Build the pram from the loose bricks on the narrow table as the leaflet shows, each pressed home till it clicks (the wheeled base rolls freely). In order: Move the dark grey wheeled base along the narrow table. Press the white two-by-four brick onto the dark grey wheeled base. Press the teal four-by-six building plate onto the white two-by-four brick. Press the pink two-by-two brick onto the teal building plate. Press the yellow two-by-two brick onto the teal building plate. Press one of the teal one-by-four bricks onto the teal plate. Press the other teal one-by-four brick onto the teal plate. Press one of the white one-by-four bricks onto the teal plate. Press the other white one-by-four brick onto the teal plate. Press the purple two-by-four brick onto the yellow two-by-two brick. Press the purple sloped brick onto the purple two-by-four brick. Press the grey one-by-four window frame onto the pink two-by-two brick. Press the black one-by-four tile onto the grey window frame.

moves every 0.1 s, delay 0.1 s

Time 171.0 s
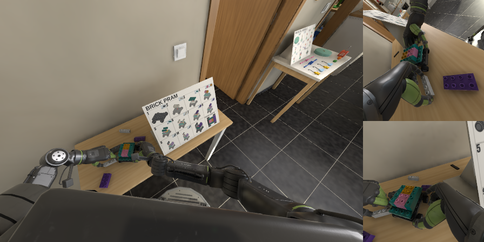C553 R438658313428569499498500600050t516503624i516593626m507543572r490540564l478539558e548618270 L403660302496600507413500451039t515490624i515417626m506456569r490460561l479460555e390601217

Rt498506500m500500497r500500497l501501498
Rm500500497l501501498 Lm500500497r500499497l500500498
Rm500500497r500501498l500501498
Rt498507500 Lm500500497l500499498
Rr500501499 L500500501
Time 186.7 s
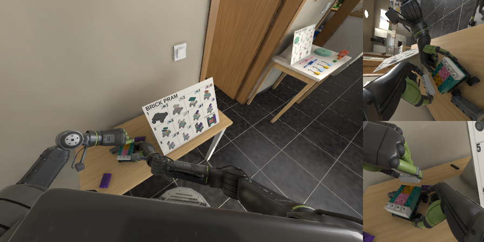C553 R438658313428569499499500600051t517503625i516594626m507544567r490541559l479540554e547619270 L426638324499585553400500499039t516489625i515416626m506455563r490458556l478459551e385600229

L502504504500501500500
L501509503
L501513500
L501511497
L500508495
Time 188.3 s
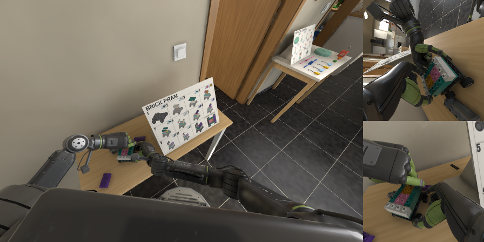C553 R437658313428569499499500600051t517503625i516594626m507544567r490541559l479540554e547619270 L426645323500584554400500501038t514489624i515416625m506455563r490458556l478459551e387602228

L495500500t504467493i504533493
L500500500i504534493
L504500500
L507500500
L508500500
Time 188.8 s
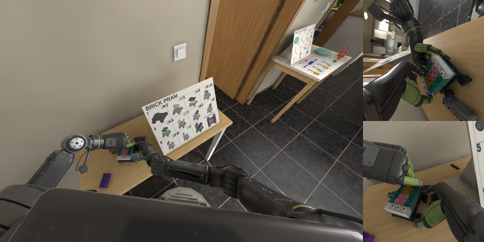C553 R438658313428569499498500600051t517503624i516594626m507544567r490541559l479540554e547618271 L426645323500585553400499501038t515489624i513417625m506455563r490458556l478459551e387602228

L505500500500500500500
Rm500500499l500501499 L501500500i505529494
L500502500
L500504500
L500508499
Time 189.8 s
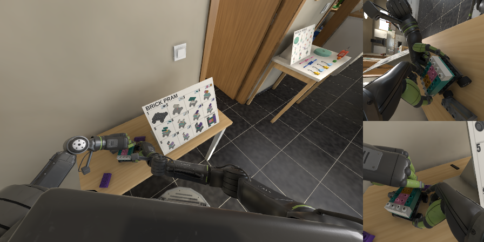C553 R437658313428569499499500600050t517503625i516594626m507544566r490541559l479541553e547618271 L426647323500584555400500500039t512490624i514418625m506455563r490458556l478459551e388603228

hold
hold
hold
L501502499t505469495i504527495
L501497499t504478498i503520498
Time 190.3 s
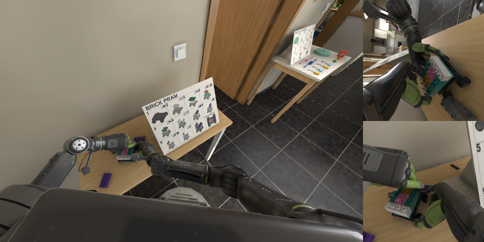C553 R437658313428569499499500600051t516503624i516593626m507544566r490541559l479541553e547618271 L426647323500584554400500500039t512490624i514418625m506455563r490458556l478459551e388602228

L501497500t501493500i501507500
Lt499501500i500499500
Lt498503500i499497500
Lt499504500i500495500
Lt500508500i500491500m500501505r500500503l500500503
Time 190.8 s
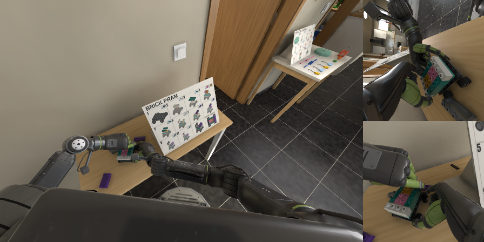C553 R438658313428569499499500600051t516503624i516593626m507544566r490541559l479541553e547618270 L426646323500585553400500501044t512494624i514414626m506455563r490458556l478459551e387602228

Lt502505500i501494500m500502507r500501504l500501503
Lt502502500i501498500m500502508r500502507l501502506
L500498500t502499500m500500506
L500491500m500499504r500500503l500500503
L500484499499499500500r500500502l500500502
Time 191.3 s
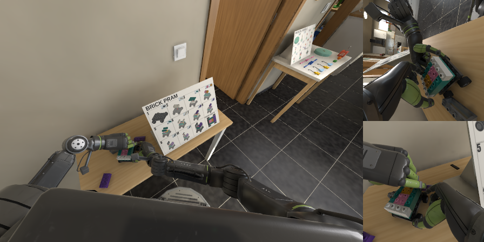C553 R437658313428569499499500600051t516503624i516593626m507544566r490541559l479541553e547618270 L426645323500585553400500501050t515498624i515409626m506457573r490459564l479460557e387601228

L499481496497496500500r500500502
L497482493495492500500m500500501
L495485490493487500500l500500501
L494489488492484499500t500502500i500497500
L493493487492484498500
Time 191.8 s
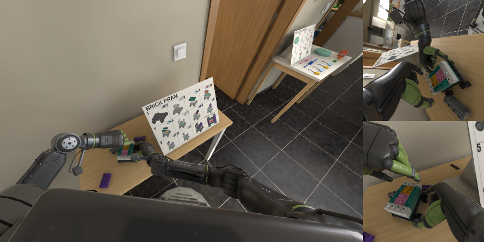C553 R438658313427569499499500600051t516503624i516593626m507544566r490541559l479541553e547618270 L423637318492590544402499483051t515498624i515409626m506456574r490459565l478461559e385598224

L493495487491484498500t500502500
L493496488491484497500
Rt497507500 L493497488492484497500
L493498487492484496500
L492499488492484496500
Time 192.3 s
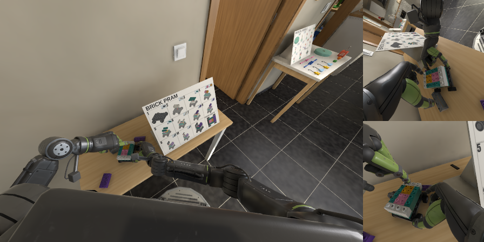C553 R438658313428569499499500600051t517503624i516593626m507544566r490541559l479541553e547618270 L419635310487596526411500454054t515500624i515406626m506456574r490459565l478461559e388598218

L492500488492484496500
L492501487492484495500
Rr500501499 L492502487493484494500
L492502487493484494500
L492503487493485494500
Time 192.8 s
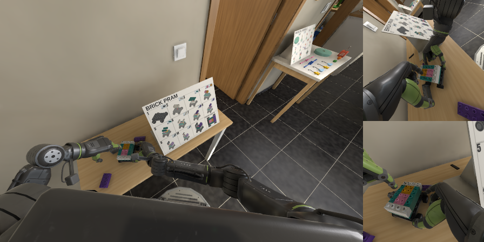C553 R438658313428569499499500600051t517503624i516593626m507544566r490542558l479541553e547618271 L414636302492599508429500429054t515500624i515406626m506456574r490459565l478461559e392599210

Rm500501499 L491504488494484494500
L491505488494484493500
L491506487495484493500
Rr500500499l500500499 L491507487495484493500e518505485
L491508486496484492500
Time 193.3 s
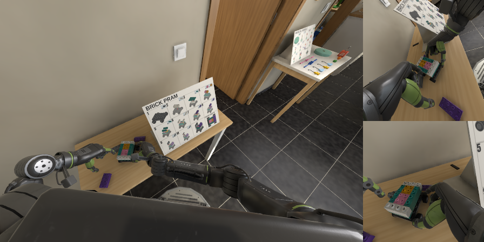C553 R438658313428569499499500600051t517503624i516593626m507545565r490542558l478541553e547618271 L409640295505600497454500411054t515500624i515406626m506456574r490459565l478461559e400600202

L491509487497485492500
L491510487497485492500
L491511486497484491500
L490511486497484491500
L491511486498485492500
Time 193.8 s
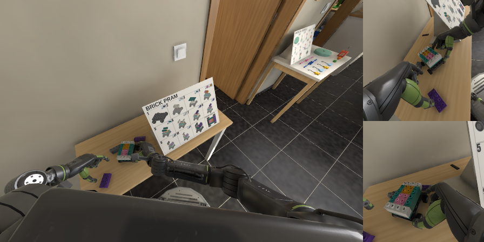C553 R438658313428569499499500600051t517503624i516593626m507545565r490542558l478541552e547618271 L404645287523597496482500402054t515500624i515406626m506456574r490459565l478461559e410602195

L491511487499485492500
L493508489499487493500
L495505492500490495500
L498503496500495497500
hold
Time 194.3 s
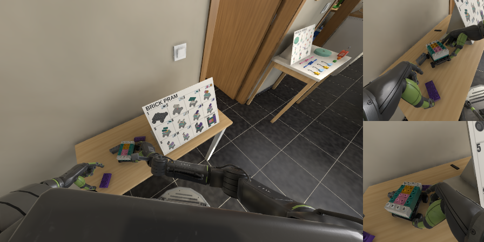C553 R437658313428569499499500600051t517503624i516593626m507545565r490542558l478541552e547618271 L401650281534594501503500400054t515500624i515406626m506456574r490459565l478461559e417602191

L500499501
hold
L501501500
L504510498
L506519496500499501500
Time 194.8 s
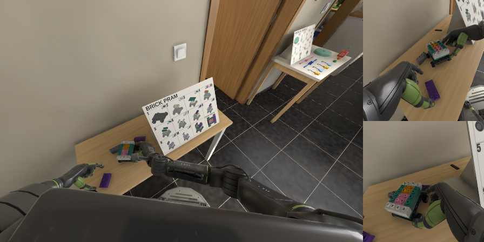C553 R437658313428569499499500600051t517503624i516593626m507545565r490542558l478541552e547618271 L402651281534594501502500400054t515500624i515406626m506456574r490459565l478461559e418602191

L506521497
L505518499
L504512501
L503506501
L502502501
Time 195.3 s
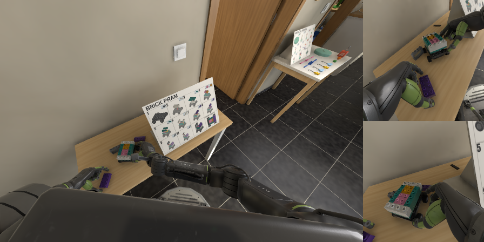C553 R437658313428569499499500600051t517503624i516593626m507545565r490542558l478541552e547618271 L404660280534594501503500400054t515500624i515406626m506456574r490459565l478461559e422604191

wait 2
Lt500495500i500504500
hold
Lt500495500i500504500
Lt500495500i500504500
Li500504500
Lt500496500i500504500
Lt500496500i500504500
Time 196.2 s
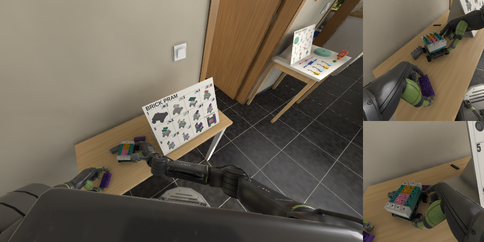C553 R437658313428569499499500600051t517503624i516593626m507545565r490542558l478541552e547618271 L404660280534594501503500400042t515492624i515414626m506456574r490459565l478461559e422605191

Lt500496500i500504500
Lt500498500i500503500
Lt501491500i501509500m500500498r500500498l501500498
Lt501484499i501516499m500500497r500500497
Lt501483499i501517499m500500497l501500497
Lt501482498i501518498m500500497r500500497
Lm500500497r500500497l500500498
Lm500500497l500500498
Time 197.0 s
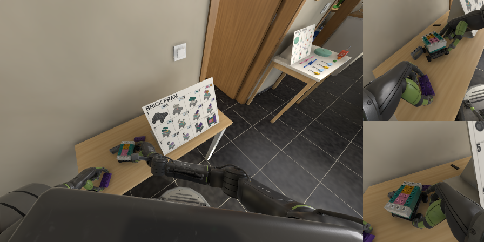C553 R437658313428569499499500600051t517503624i516593626m507545565r490542558l478541552e547618271 L404660280534594501503500400038t515490625i515417626m506456570r490459561l479460556e422605191

Lm500500497r500500497l500500498
Rt498506500
Lm500500497r500499497l500499498
hold
Ri499493500 Lm500500497r499499498l500499498
hold
Rt498505501i499494501 L500499501
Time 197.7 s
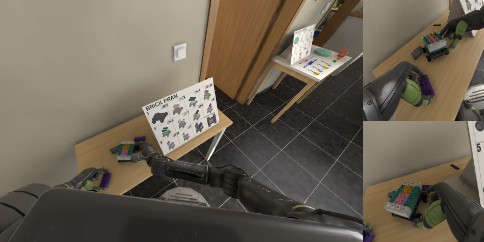C553 R437658313428569499498500600051t517503624i516593625m507545565r490542558l478541552e547618271 L404660280534594501503500400038t515490624i515417626m506456564r490459557l478459552e422605191

Rt497504501i498495501m500499501r500500501l501500501 Lm500499499r500498499l500499499
Rt498503500i499496500m500499502r500500502l501500502 L501499501
Rt497504500i499494501m500499503r500499503l501499502
Rt497506500i499491501 L501496501
Ri499492501m500500501 L501489500
